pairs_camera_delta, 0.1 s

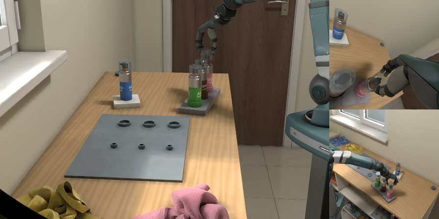R 166 -232 1797, 1 94 35, -65 -26 71, 39, tips 15 19 124, 24 73 125, 6 73 125. Base. Camera 1411, -1 -94 -35

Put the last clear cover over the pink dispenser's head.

position x=+0 y=+5 z=+2 rotation rx=-0.1 ry=-0.1 rz=+0.0 grip=-15 thumb thumb_x=+1 thumb_y=+14 thumb_z=-2 index index_x=-1 index_y=-7 index_z=-1 middle middle_x=+0 middle_y=-6 middle_z=-2 | base forward=+0 left=+0 turn_left=+0.0
